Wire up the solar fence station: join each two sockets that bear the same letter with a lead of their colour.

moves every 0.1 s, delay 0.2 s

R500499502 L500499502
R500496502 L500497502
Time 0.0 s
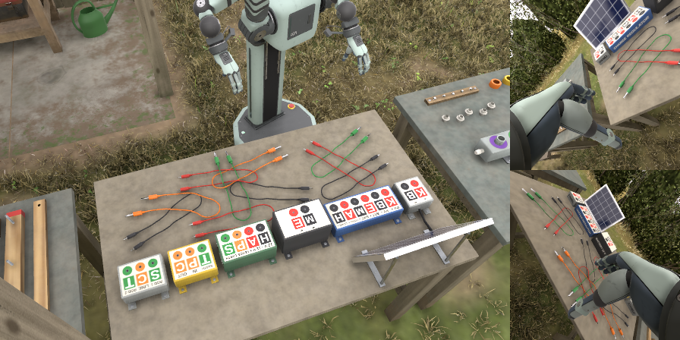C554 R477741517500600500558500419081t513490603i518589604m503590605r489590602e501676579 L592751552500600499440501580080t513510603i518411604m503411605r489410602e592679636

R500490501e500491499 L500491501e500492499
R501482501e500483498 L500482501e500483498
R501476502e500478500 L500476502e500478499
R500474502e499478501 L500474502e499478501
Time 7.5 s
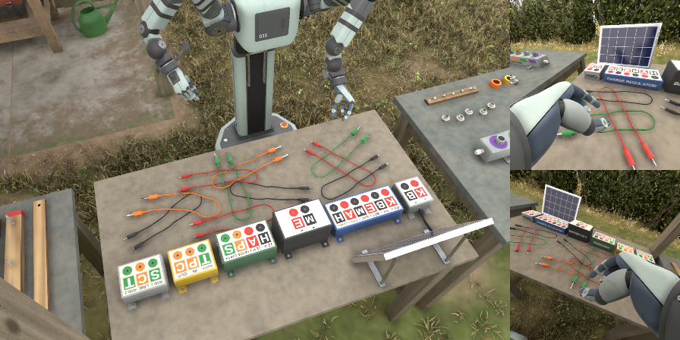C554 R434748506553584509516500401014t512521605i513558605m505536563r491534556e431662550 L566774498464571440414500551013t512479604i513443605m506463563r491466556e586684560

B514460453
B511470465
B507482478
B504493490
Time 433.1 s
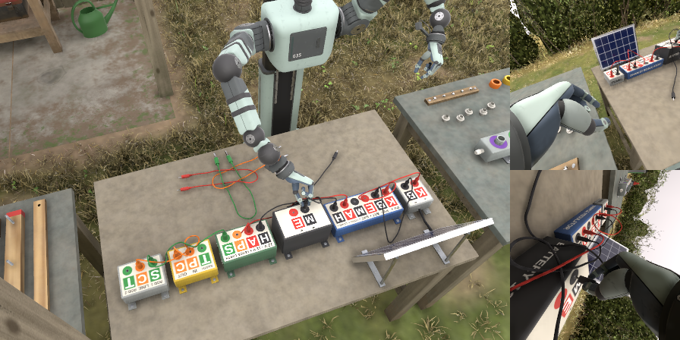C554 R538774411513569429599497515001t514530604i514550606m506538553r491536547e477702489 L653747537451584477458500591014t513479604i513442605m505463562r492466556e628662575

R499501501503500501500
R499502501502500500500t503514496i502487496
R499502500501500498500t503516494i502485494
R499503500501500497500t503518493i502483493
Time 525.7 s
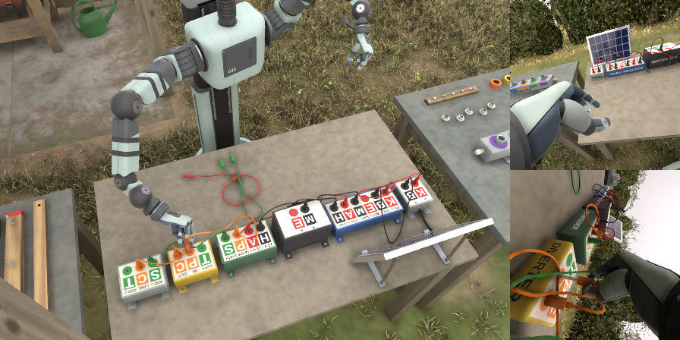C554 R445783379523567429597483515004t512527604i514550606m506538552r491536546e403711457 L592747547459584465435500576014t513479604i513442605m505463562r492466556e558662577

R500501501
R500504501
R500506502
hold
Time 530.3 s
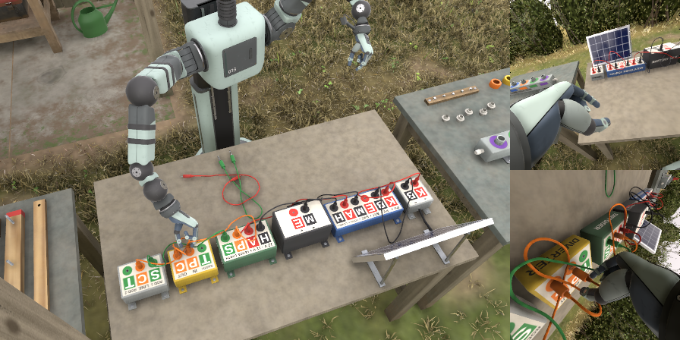C554 R444784378495568427597522514012t513522605i512557605m506537562r492534556e418696457 L592747547459584465435500576014t513479604i513442605m505463562r492466556e558662577

R504500501
Rt500505500i501495500
Rt500505500i500495500
Rt500505500i500495500
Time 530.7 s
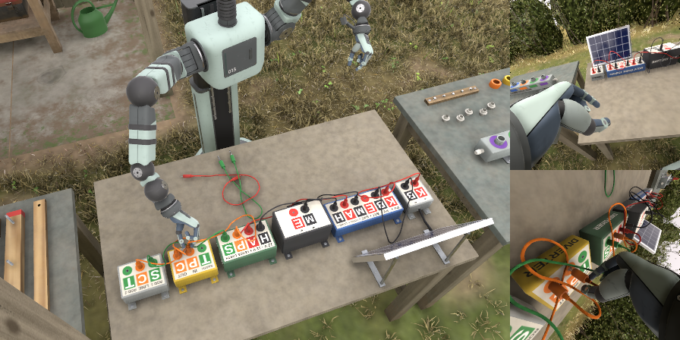C554 R446784378495568427597522514004t513527605i513552605m506537562r491533556e419697456 L593747547459584465435500576014t513479604i513442605m505463562r492466556e558662577

Rt500505500i499500500
Rt500502499i500498499
Rt500507498i501492498r500501499
Rt501509497i502489497m500500497r500500497
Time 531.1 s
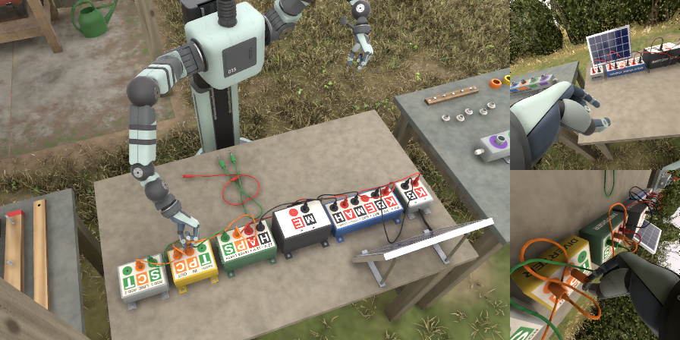C554 R446784378495568427597522514000t513531605i513550606m506537562r491533556e419697456 L592747547459584464435500576014t513479604i513442605m505463562r492466556e558662577

R499500501
R498503501r500500498
R497507502m500500497r500500498
R496510502t500510497i501491497r500500498
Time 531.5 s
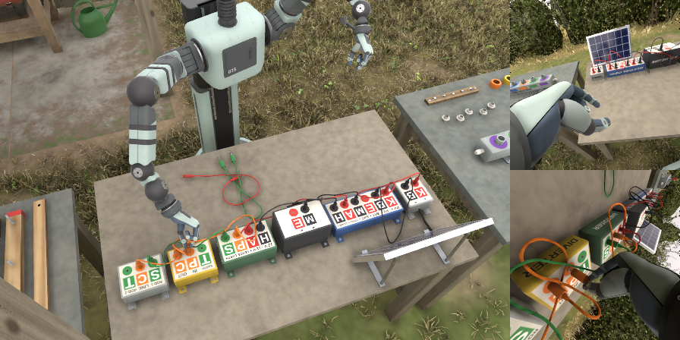C554 R446784378496568426597522514000t513532605i514547605m506537559r491534553e419697456 L593747547459584464435500576014t513479604i513442605m505463562r492466556e558662577

R496513501t501512496i502489496m500500497r500500498
R495515501t501513495i502488495m500500497r500500498
R495516501t502515494i503486494r500501498
R495515501t502516494i503485494m500500498r500501498
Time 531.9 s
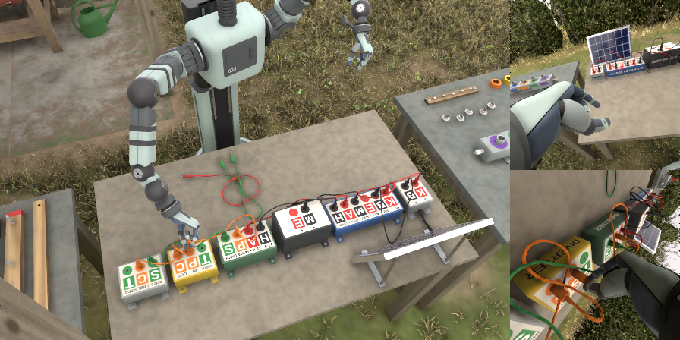C554 R445786378496567426597522514000t513532605i514546605m506537556r491534551e418699455 L593747548459584464435500576014t513479604i513442605m505463562r492466556e558662577

R493516502t502517493i503485494m500500498r500501498
R492521503m500501498r500501498
R490525504
R489524503
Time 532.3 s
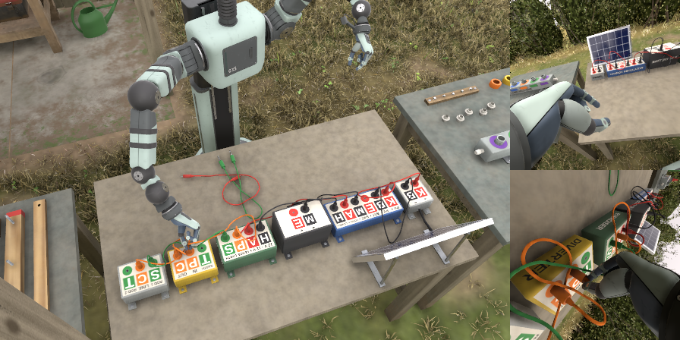C554 R446787378497565424597521514000t513531605i515543604m506537553r491535548e418701455 L593747548459584464435501576014t513479604i513442605m505463562r492466556e558662577

R488522502
R490517502
R492511502
R495504502
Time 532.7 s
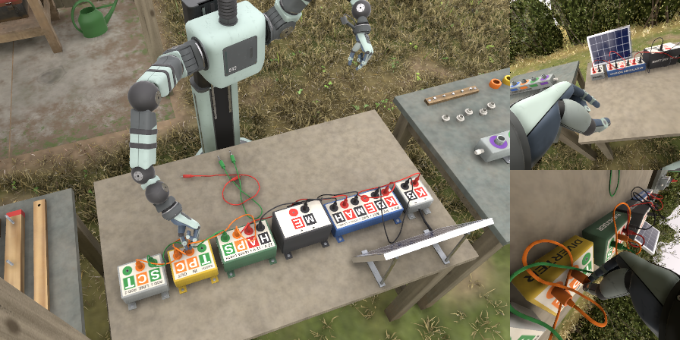C554 R446787378497565424597521514000t512531605i514543604m506538553r491535547e418701455 L593747548459584464435500576014t513479604i513442605m505463562r492466556e558662577

R497499502
R497499503
hold
hold
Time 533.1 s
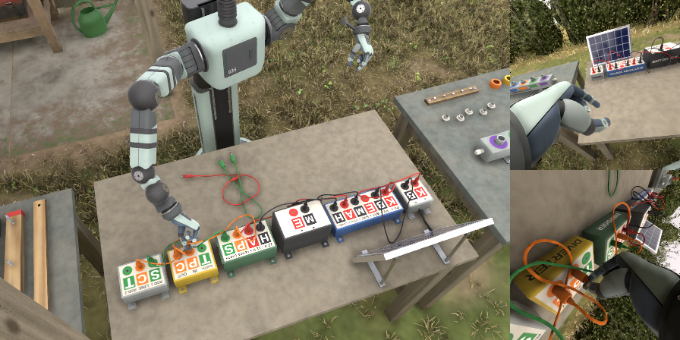C554 R446787378496568426597522514000t514533604i515545605m506538553r491535547e419699455 L593747547459584465435500576014t513479604i513442605m505463562r492466556e558662577

R498500503
R499499502500500500500
hold
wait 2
R500499501500500500500
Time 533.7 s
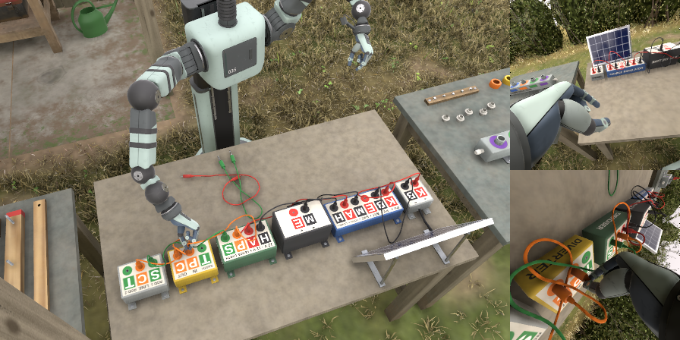C554 R445786378496567426597522514000t514534604i515545605m506538553r491535547e419699455 L592747547459584465435500576014t513479604i513442605m505463562r492466556e558662577

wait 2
R500499502
Rr500501499
Rt499512495i501488494m500500501r500501500
Rt499501499i500498498m500499504r500499504
Rt498490500i498509500m500499507r500498506
Rt498487501i499512501m500499505r500499505
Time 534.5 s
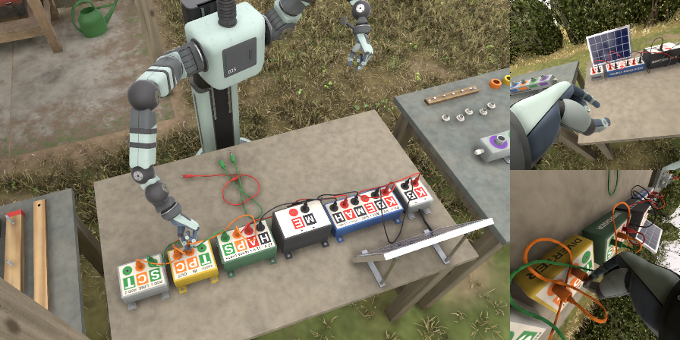C554 R445786378496567426597521514000t514534604i514545605m506538553r491536547e419699455 L592747547459584465435500576014t513479604i513442605m505463562r492466556e558662577

Rt499487501i499513501r500499505
Rt499493500i499507500m499500502r500499505
Rt500498500i500502500
Ri500499500m500500502
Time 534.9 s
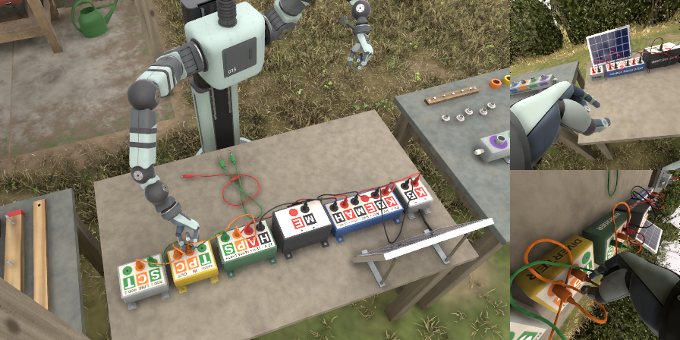C554 R445786378496567426597522514013t513521605i513558606m506537559r491534554e419699455 L592747547459584464435500576014t513479604i513442605m505463562r492466556e558662577

Rm500500502r501500501
Rr501501500
R500495506
R500489514501500500500r500501499
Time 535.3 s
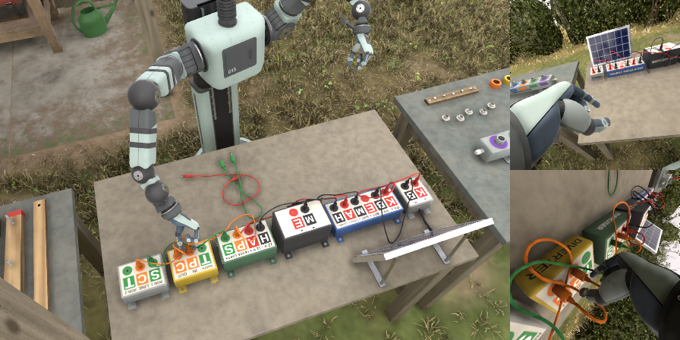C554 R445786378496567426597522514014t513521605i513558605m505537562r492533557e419699455 L592747547459584465435500576014t513479604i513442605m505463562r492466556e558662577

R502483523503500501500
R506479531506501501500
R509479535510502500500r500499499
R510483536515502500500
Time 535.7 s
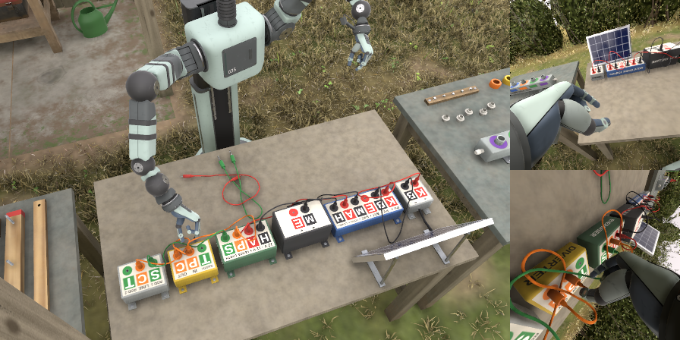C554 R447780386495571429597521515014t513521605i513558605m505537562r492534556e420689460 L592747547459584465435500576014t513479604i513442605m505463562r492466556e558662577

R511488536518502501500
R512490536519503501500
R512493536519503501500
R512494536518502501500
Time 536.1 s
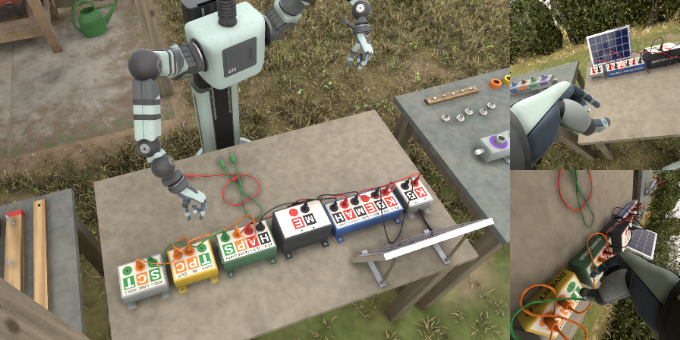C554 R452775403492586449597518516014t513521605i513558605m505537562r492533555e423678467 L593747547459584465435500576014t513479604i513442605m505463562r492466556e558662577

R513496536518501501500
R514498536518501500500
R513501535518502500500
R513502535519502501500
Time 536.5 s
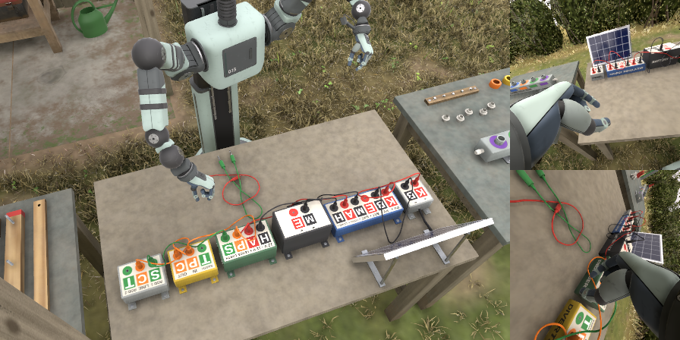C554 R458774419491596474597514518014t513521605i513558605m505537562r492533555e426674470 L593747547459584465435500576014t513479604i513442605m505463562r492466556e558662577

R513503536519501501500
R514505536518500501500
R513506535518501501500
R513508534518501501500
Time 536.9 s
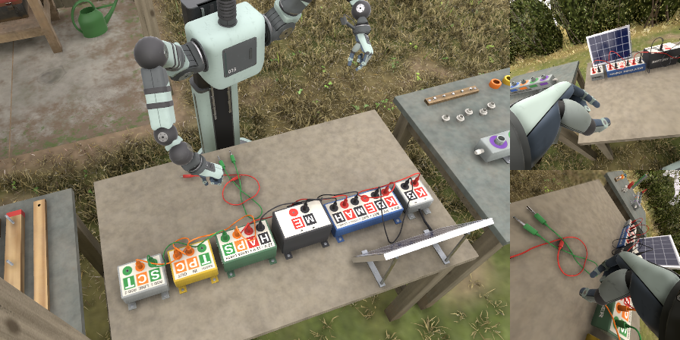C554 R464776435489599501597510520014t513521605i513558605m505537562r492533555e427674470 L593747547459584465435500576014t513479604i513442605m505463562r492466556e558662577

R513510534518500501500
R513511534519500501500e500516487
R513513534519500501500e500519485
R512515533518500501500
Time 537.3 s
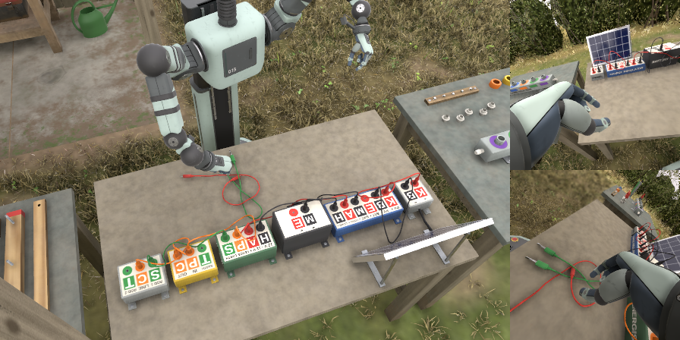C554 R470780450487595528597507521014t513521605i513558605m505537562r492533555e428679466 L593747547459584464435500576014t513479604i513442605m505463562r492466556e558662577

R512517532518500502500
R511520531518500502500
R510523528518499501500
R509527526518499501500
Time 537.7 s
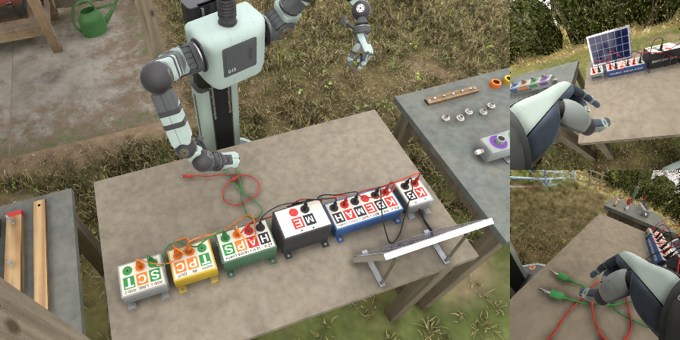C554 R475787465485584553597503523014t513521605i513558605m505537562r492533555e431690458 L593747547459584464435500576014t513479604i513442605m505463562r492466556e558662577

R506529521514500501500
R502527515508500500500
R500519509
R500509505500500500500
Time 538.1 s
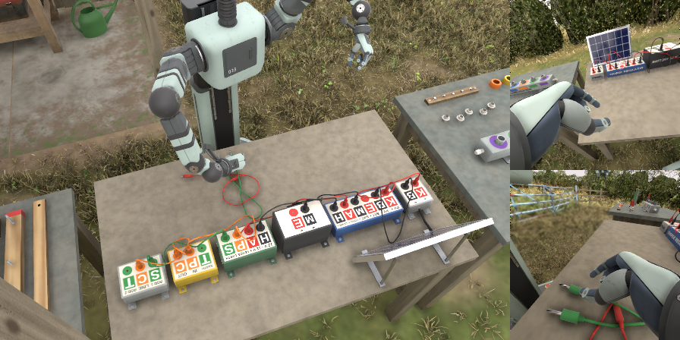C554 R478799474483571568597500524014t513521605i513558605m505537562r492533555e434706452 L593747547459584465435500576014t513479604i513442605m505463562r492466556e558662577

R500501501
hold
R499499500
hold
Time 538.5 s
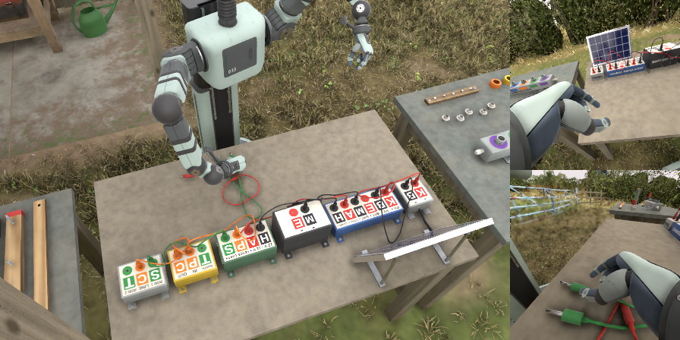C554 R478801475483571569597500524014t513521605i513558605m505537562r492533555e435708451 L593747547459584464435500576014t513479604i513442605m505463562r492466556e558662577

hold
R499500500
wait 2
R499500501
R498504504500498500500t500498500i500502500
R497508507500496500500
R497510507500496500500
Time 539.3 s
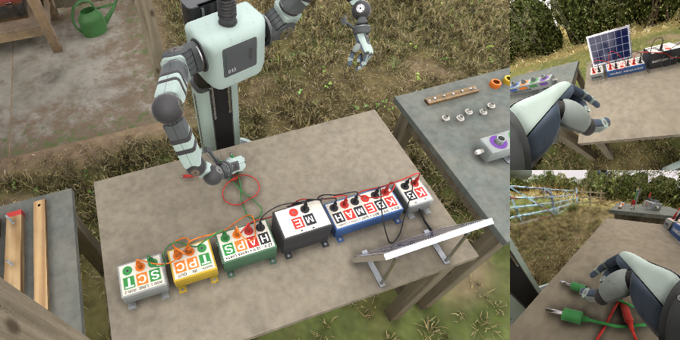C554 R478802475482571568597500525015t513520605i513559605m505537562r492533555e435709451 L593747547459584464435500576014t513479604i513442605m505463562r492466556e558662577

R498509506500497500500
R498508505500497500500
R498508504
R499507503
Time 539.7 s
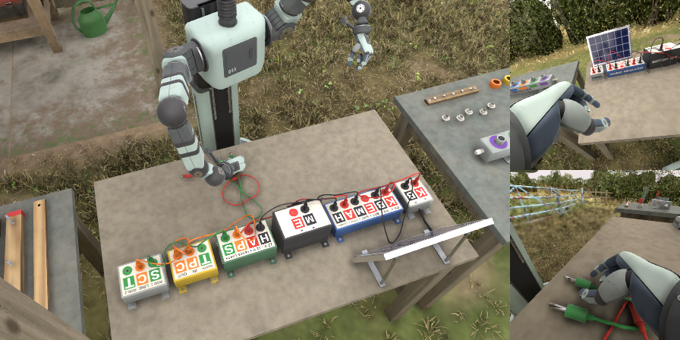C554 R477806477478571567595500530017t512519605i513560606m505537562r492533555e438712451 L593747547459584465435500576014t513479604i513442605m505463562r492466556e558662577

R499506502
hold
hold
hold
